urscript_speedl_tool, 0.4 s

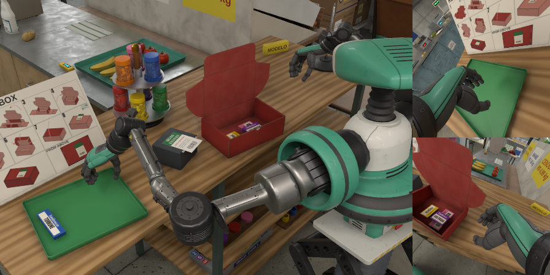R 334 736 1430, -25 94 -24, -70 0 72, 33, tips 15 23 124, 21 71 126, 4 71 125, -12 71 122, -27 73 109. L -306 828 981, 1 100 6, 100 -1 -6, 46, tips 15 -16 124, 21 -77 125, 4 -78 125, -13 -79 122, -27 -80 109. Base. Camera 1820, 0 58 82, 100 1 0

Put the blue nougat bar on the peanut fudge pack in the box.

speedl(in_tool([0.000, 0.000, 0.000, 0.00, 0.00, 0.00]), a=5) # right
rq_move(166) # right
set_thumb([0.000, 0.000, 0.000]) # right
set_index([0.000, 0.000, 0.000]) # right
set_middle([0.000, 0.000, 0.000]) # right
set_ring([0.000, 0.000, 0.000]) # right
set_little([0.000, 0.000, 0.000]) # right
speedl(in_tool([-0.110, -0.135, 0.002, 0.04, 0.00, -0.72]), a=5) # left
rq_move(133) # left
set_thumb([0.000, 0.000, 0.000]) # left
set_index([0.000, 0.000, 0.000]) # left
set_middle([0.000, 0.000, 0.000]) # left
set_ring([0.000, 0.000, 0.000]) # left
set_little([0.000, 0.000, 0.000]) # left
set_base([0.000, 0.000, 0.000])
